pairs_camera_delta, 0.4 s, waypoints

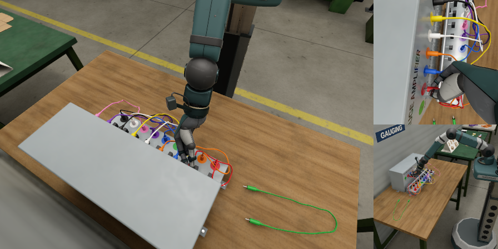R 7 106 483, 18 98 -9, -44 16 88, 0, tips 13 38 124, 17 59 126, 7 45 63. Camera 1447, -1 -55 -83

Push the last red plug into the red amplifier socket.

position x=+7 y=+0 z=+2 rotation rx=-10.4 ry=+7.8 rz=+4.5 thumb thumb_x=+2 thumb_y=-4 thumb_z=+1 index index_x=-2 index_y=+1 index_z=-1 middle middle_x=+0 middle_y=-2 middle_z=+9
